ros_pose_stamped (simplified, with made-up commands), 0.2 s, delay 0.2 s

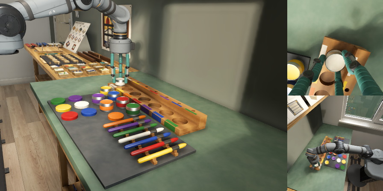R 694 203 852, 2 1 -100, 52 85 2, 50. Base. Camera 183 -732 1158, 54 77 -34, 83 -56 5
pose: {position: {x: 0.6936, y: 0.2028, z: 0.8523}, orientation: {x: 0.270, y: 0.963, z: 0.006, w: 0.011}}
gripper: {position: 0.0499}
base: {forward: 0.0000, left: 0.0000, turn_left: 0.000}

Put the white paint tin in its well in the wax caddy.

pose: {position: {x: 0.6935, y: 0.2029, z: 0.8406}, orientation: {x: 0.270, y: 0.963, z: 0.006, w: 0.012}}
gripper: {position: 0.0406}
